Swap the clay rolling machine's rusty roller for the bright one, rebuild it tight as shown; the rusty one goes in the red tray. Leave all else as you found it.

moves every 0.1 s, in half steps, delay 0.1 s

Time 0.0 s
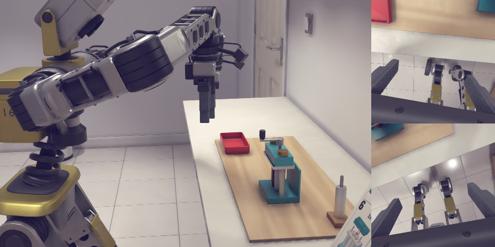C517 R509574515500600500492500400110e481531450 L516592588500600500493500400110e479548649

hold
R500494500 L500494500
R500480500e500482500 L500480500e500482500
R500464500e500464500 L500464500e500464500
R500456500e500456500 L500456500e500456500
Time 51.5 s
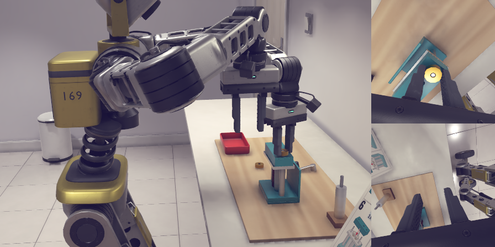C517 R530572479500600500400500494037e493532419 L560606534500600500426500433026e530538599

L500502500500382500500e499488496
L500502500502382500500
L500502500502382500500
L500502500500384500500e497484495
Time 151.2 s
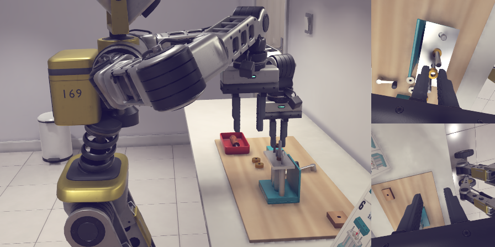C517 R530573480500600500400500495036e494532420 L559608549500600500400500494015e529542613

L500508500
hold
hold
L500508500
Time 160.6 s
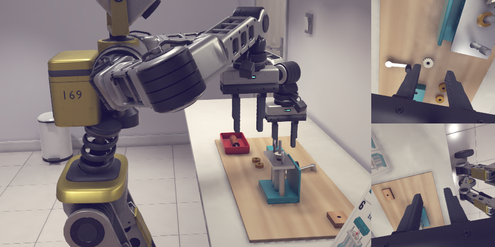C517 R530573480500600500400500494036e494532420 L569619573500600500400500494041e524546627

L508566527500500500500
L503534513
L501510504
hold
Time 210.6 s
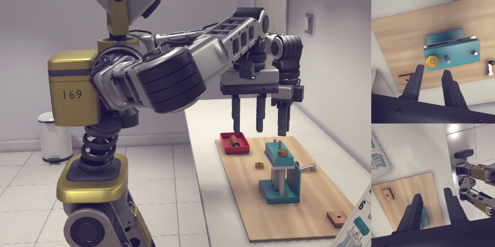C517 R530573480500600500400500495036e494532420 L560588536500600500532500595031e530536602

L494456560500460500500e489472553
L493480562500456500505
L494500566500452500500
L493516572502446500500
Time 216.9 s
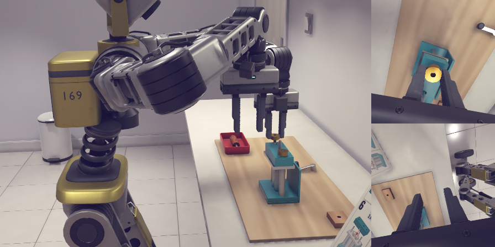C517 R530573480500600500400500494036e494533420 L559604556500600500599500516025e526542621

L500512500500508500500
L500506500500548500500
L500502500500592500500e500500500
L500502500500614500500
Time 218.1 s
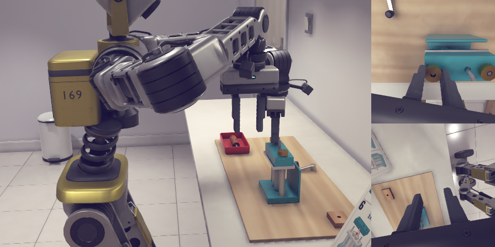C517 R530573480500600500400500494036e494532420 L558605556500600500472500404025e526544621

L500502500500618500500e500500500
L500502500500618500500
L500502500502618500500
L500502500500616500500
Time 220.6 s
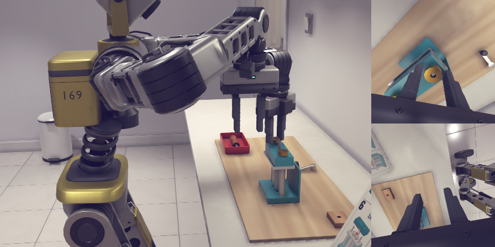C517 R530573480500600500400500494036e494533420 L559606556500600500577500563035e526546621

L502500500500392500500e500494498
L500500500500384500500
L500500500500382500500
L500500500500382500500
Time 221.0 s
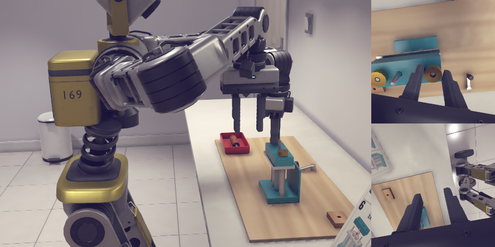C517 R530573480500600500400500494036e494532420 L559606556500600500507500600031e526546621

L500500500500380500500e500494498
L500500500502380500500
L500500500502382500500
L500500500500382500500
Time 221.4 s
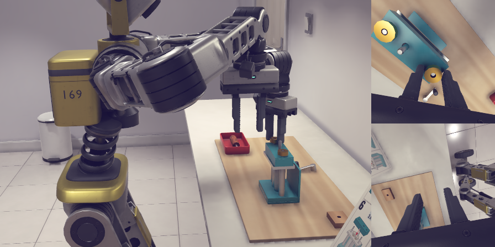C517 R530573480500600500400500494036e494532420 L559606556500600500434500575031e527545621

L500500500500382498500e500496498
L500500500500382500500
L500498500500380500500
L500500500500380500500e500492498
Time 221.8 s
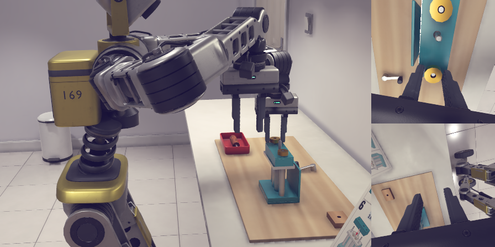C517 R530573480500600500400500495036e494533420 L559606556500600500401500485031e526545621

L500500500500382500500
L500500500500382500500
L500502500500380500500
L500500500500380500500e500494498
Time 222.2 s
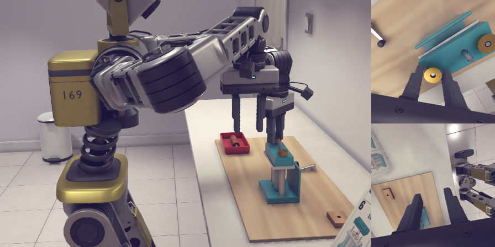C517 R530573480500600500400500494036e494532420 L559606556500600500451500413031e527545621

L500500500500382500500
L500500500500382500500
L500500500500382500500
L500500500500382500500e500496500
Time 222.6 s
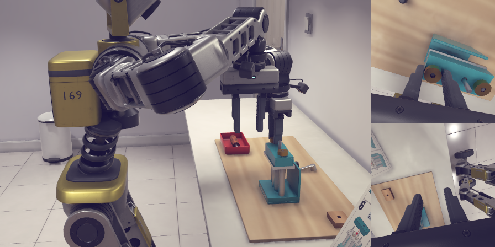C517 R530573480500600500400500494036e494533420 L559606556500600500527500404031e527544621

L500500500500382500500
L500500500500380498500
L500500500500400500500e500494498
L500500500500438500500
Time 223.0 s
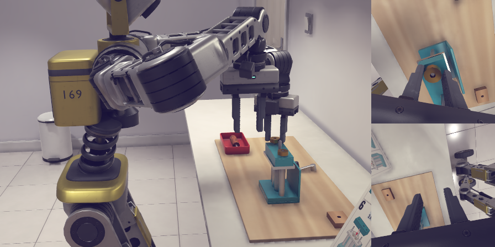C517 R530573480500600500400500494036e494532420 L559606556500600500595500470031e527543621

L500500500500470500469
hold
hold
hold
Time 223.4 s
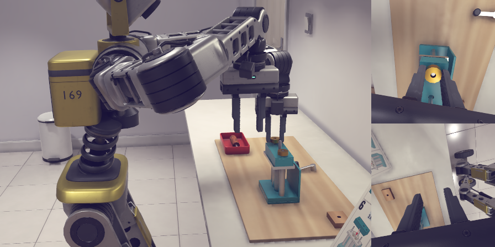C517 R530573480500600500400500494036e494532420 L559606556500600500600500491025e526543621

L500500500500528500500
L500500500500574500500
L500500500500608500500
L502500500500618500500e500502500
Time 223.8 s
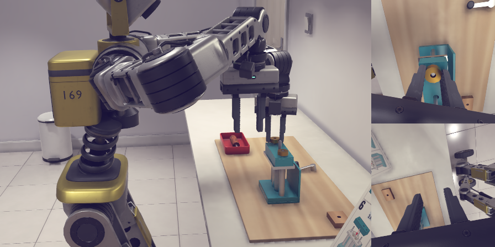C517 R530573480500600500400500494036e494532420 L558606556500600500594500465025e527544621

L502500500500618500500
L502500500500618500500
L502500500500620500500e500496498
L502500500500620500500
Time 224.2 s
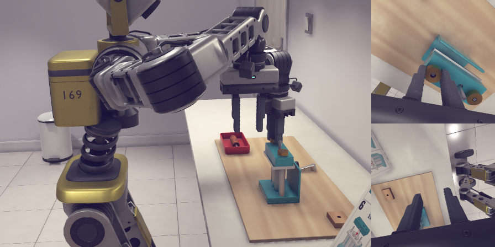C517 R530573480500600500400500494036e494532420 L558606556500600500532500405025e526545621

L502500500500618500500
L502500500500618500500
L502500500500618500500e500500500
L502500500500618500500
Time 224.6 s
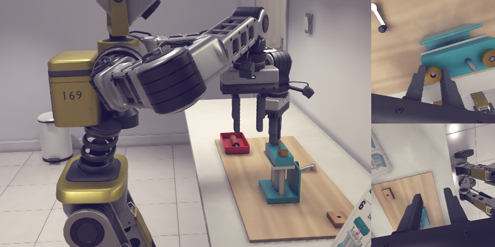C517 R530573480500600500400500494036e494533420 L558606556500600500445500416025e526545621

L500500498500620500500
L500500498500620500500e500498498
L500500498500620502500
L500500498500618500500
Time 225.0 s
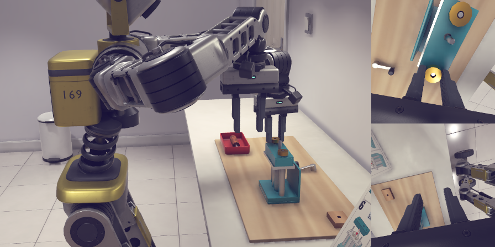C517 R530573480500600500400500494036e494532420 L559606556500600500400500502025e526545621

L500500500500618500500
L500500500500620500500e500498498
L500500500500620500500
L500500500500618500500
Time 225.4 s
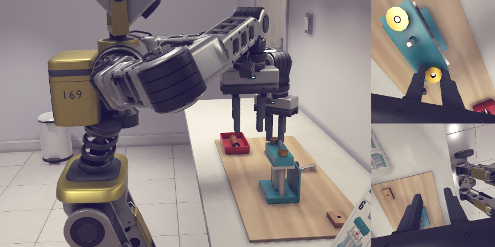C517 R530573480500600500400500495036e494533420 L559606556500600500431500572025e526545621

L500500500500618500500e500502500
L500500500502620500500
L500500500502620500500
L500500500500618500500e500496498
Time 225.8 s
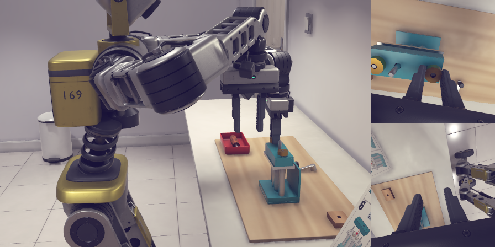C517 R530573480500600500400500494036e494532420 L559606556500600500525500597025e526546621

L500500500500592500500
L500500500502544500500
hold
L500500500500502500500
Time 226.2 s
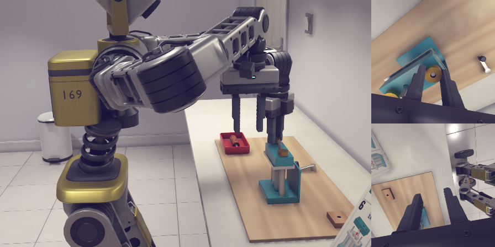C517 R530573480500600500400500494036e494532420 L559606556500600500570500571025e526546621

L500500500500500500500
hold
L500500500500500500510
L500500500500500500506
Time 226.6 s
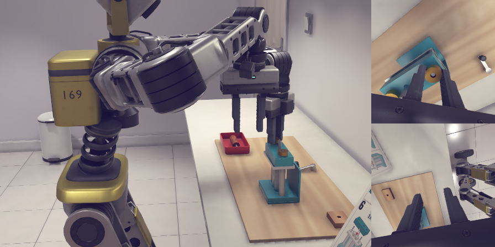C517 R530573480500600500400500494036e494532420 L559606556500600500570500571025e526546621

hold
hold
L500500500500472500500
L500500500500426500500
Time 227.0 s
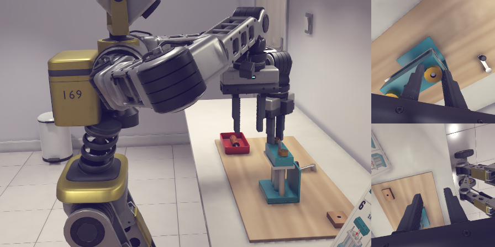C517 R530573480500600500400500494036e494532420 L559606556500600500568500573031e526546621

L500500500500394500500e500498498
L500500500500382500500
L500500500500380500500
L500500500500382500500e500498498
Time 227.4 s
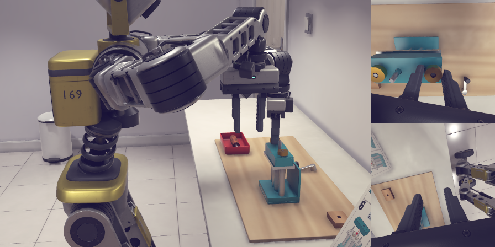C517 R530573480500600500400500494036e494532420 L559606556500600500508500600031e526546621

L500500500500382500500
L500500500500380500500
Re500502500 L500500500502380500500e500494498
L500500500502382500500
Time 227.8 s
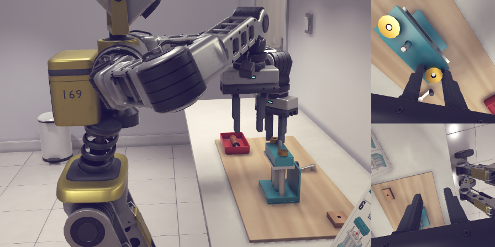C517 R530573480500600500400500494036e494532420 L559606556500600500427500568031e526546621

L500498500500382500500
L500500500500382500500e500500500
L500500500500382500500
L500500500500380498500e500492498
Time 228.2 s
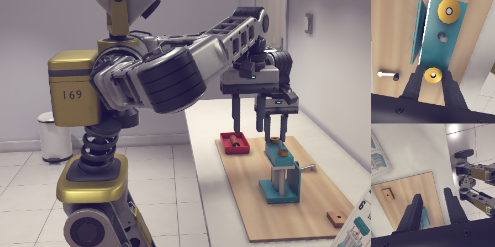C517 R530573480500600500400500494036e494532420 L559606556500600500403500474031e527545621

L500500502500380500500
L500500500500382500500
L500500500500382500500
L500500500500382500500e500498500
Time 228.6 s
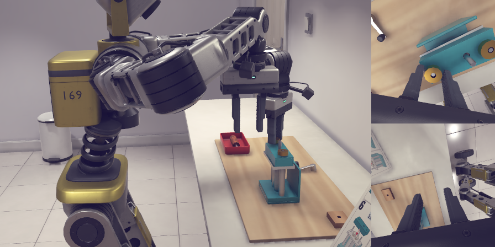C517 R530573480500600500400500494036e494533420 L559606556500600500450500413031e526545621

L500500500500382500500
L500500500500380500500e500492498
L500500500500380500500
L500500500500382500500
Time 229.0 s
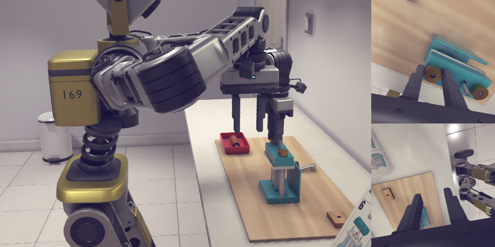C517 R530573480500600500400500494036e494532420 L559606556500600500547500412031e527544621

L500500500500382500500
L500500500500382498500e500492498
L500500500500402498500
L500500500500438500500
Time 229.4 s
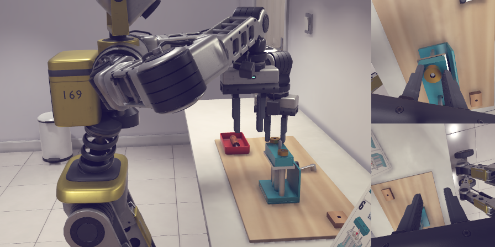C517 R530573480500600500400500494036e494532420 L559606556500600500596500471031e527544621

L500500500500470500469
L500500500500490500500
L500500500500498500500
hold
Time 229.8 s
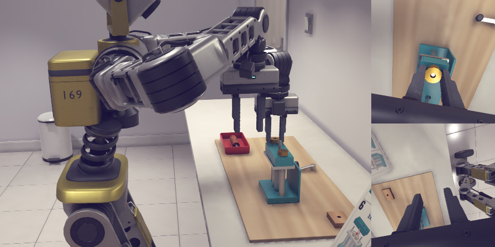C517 R530573480500600500400500494036e494532420 L559606556500600500600500501025e527543621

L500500500500526500500
L500500500500574500500
L500500500500608500500e500500500
L500500500500618500500
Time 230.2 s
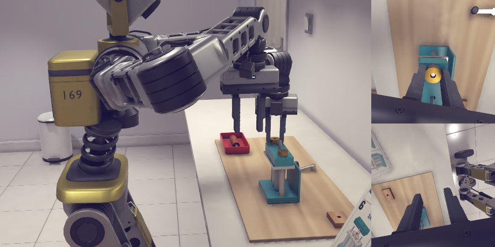C517 R530573480500600500400500494036e494532420 L559606556500600500594500465025e527544621

L500500500500620500500
L500500500500620502500e500502500
L500500500500618502500
L500500500500618500500
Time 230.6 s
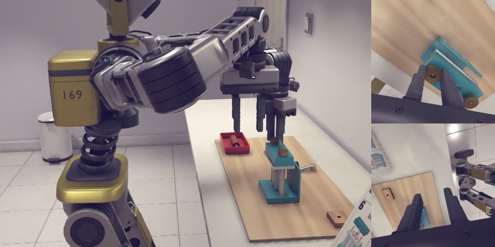C517 R530573480500600500400500494036e494532420 L559606556500600500530500405025e526544621

L500500500500618500500e500502500
L500500500500620502500
L500500500500620500500
L500500500500618500500e500498498
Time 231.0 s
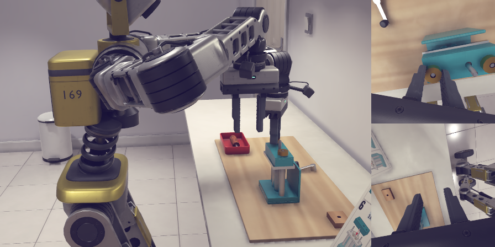C517 R530573480500600500400500494036e494532420 L559606556500600500444500417025e526545621

L500500500500618500500
L500500500500620500500
L500500500500620500500e500500500
L500500500500618500500
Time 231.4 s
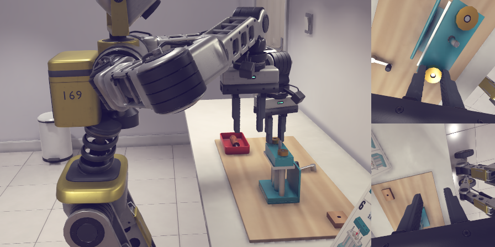C517 R530573480500600500400500494036e494532420 L559606556500600500400500492025e526545621

L500500500502618500500
L500500500502618500500e501498496
L500500500500620500500
L500500500500620500500
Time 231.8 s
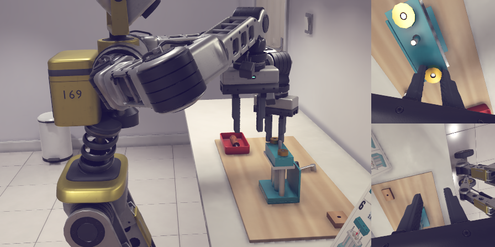C517 R530573480500600500400500494036e494533420 L559606556500600500431500572025e526546621

L500500500500618500500e500502500
L500500500500618500500
L502500500502620500500
L502500500502620500500e501496494
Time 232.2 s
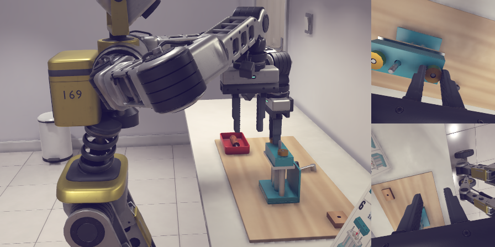C517 R530573480500600500400500494036e494532420 L558606556500600500503500600025e526546621

L500500500500592500500
L500500500500544500500
hold
hold
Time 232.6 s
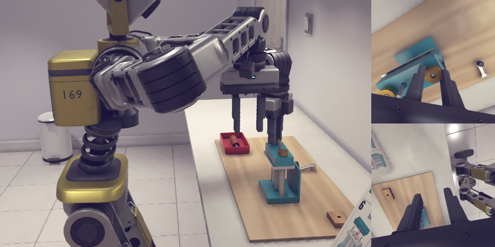C517 R530573480500600500400500494036e494532420 L559606556500600500563500578025e526546621

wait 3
L500502500
hold
hold
L500502500500500500510
L500502500500500500506
hold
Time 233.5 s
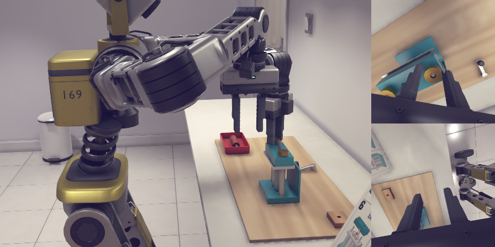C517 R530573480500600500400500494036e494532420 L559606556500600500562500578035e526546621

hold
L500500500500474500500
L500500500500426500500
L502500500500392500500e502498499
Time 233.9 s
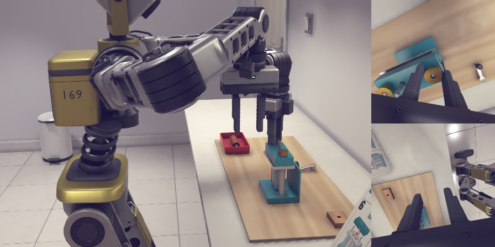C517 R530573480500600500400500494036e494532420 L558606556500600500541500591031e526546621

L500500500500382500500
L500500500500382500500
Re498500500 L500500500500382500500e500496498
L500498500500380500500
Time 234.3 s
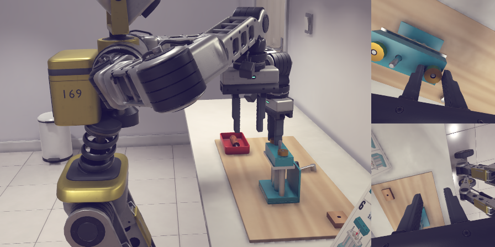C517 R530573480500600500400500494036e494532420 L559607556500600500465500594031e526547621

L500498500500380500500
L500500500502382500500e501498496
L500502500502382500500
L500500498500382500500e500498498
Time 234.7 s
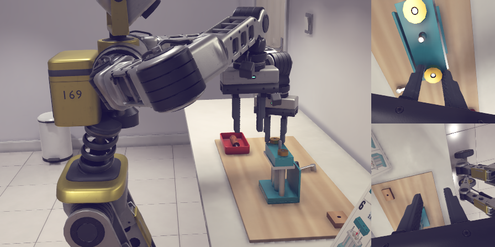C517 R530573480500600500400500494036e494532420 L559606556500600500402500520031e527546621

L500500500500380500500
L501500502500380500500e500496500
L500500500500382498500
L500498500500382498500
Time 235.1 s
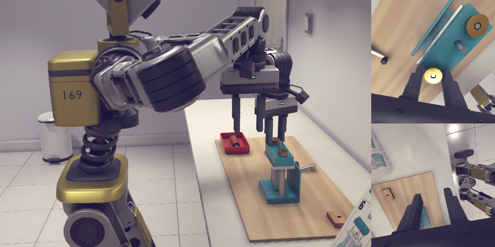C517 R530573480500600500400500494036e494532420 L559606556500600500417500444031e527545621

L500500500500382500500e500494498
L500500500500380500500
L500500500500380500500
L498500500500382500500
